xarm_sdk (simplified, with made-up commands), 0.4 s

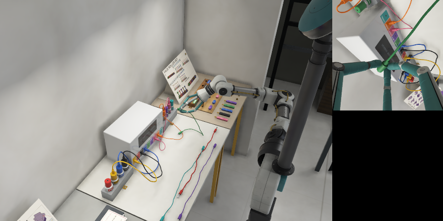R 620 -389 1164, 64 42 -64, -61 79 -8, 6, tips 0 -20 198, 4 2 199, -3 1 199. Base. Camera -9 978 2341, 37 -69 -62, -88 -47 0
arm.set_servo_cartesian([620.0, -388.7, 1163.9, -172.7, 49.7, -137.0])
arm.set_gripper_position(28)
arm.move_thumb(0.0, -20.2, 197.7)
arm.move_index(3.6, 1.7, 199.2)
arm.move_middle(-3.5, 1.1, 199.5)
base.move(0.0, 0.0, 0.0)

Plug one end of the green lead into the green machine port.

arm.set_servo_cartesian([658.1, -465.3, 1253.9, -173.6, 58.5, -157.0])
arm.set_gripper_position(134)
arm.move_thumb(0.0, 0.4, 191.0)
arm.move_index(-25.6, -15.1, 183.1)
arm.move_middle(26.7, -14.9, 182.4)
